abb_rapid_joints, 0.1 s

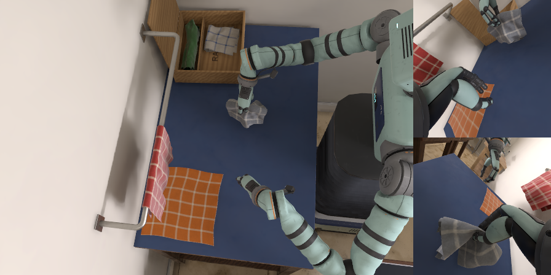R joints 52 17 -17 97 96 -120 15, 500 -40 147, 0 -4 -100, 24 97 -3, 1, tips 11 28 105, 14 41 105, 3 41 105. L joints 23 56 -12 121 84 -76 22, 470 231 122, 11 -9 -99, -76 64 -14, 20, tips 13 -23 104, 17 -55 105, 4 -56 105. Torso joints 227. Base. Camera 453 565 1364, 13 -37 -92, -99 -12 -9
T_ROB_R: MoveAbsJ [51.5,17.0,-17.3,97.5,96.5,-120.5,14.5], vmax, fine, tool0;
T_ROB_R: g_MoveTo 0.8;
T_ROB_R: Set_thumb [11.1,27.9,105.3];
T_ROB_R: Set_index [14.4,41.3,105.0];
T_ROB_R: Set_middle [2.8,41.5,105.5];
T_ROB_L: MoveAbsJ [23.2,56.1,-11.8,121.1,84.0,-76.2,22.4], vmax, fine, tool0;
T_ROB_L: g_MoveTo 19.8;
T_ROB_L: Set_thumb [12.9,-23.0,104.1];
T_ROB_L: Set_index [17.3,-55.3,105.2];
T_ROB_L: Set_middle [3.5,-55.6,104.9];
Set_torso [226.7];
Set_base [0.0,0.0,0.0];

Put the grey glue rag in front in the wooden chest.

T_ROB_R: MoveAbsJ [50.1,20.0,-17.6,102.0,95.5,-120.9,21.3], vmax, fine, tool0;
T_ROB_R: g_MoveTo 0.0;
T_ROB_R: Set_thumb [14.6,47.7,98.7];
T_ROB_R: Set_index [16.0,29.9,100.1];
T_ROB_R: Set_middle [3.6,36.0,102.8];
T_ROB_L: g_MoveTo 19.9;
T_ROB_L: Set_thumb [13.1,-22.4,104.4];
T_ROB_L: Set_middle [3.6,-55.5,104.9];
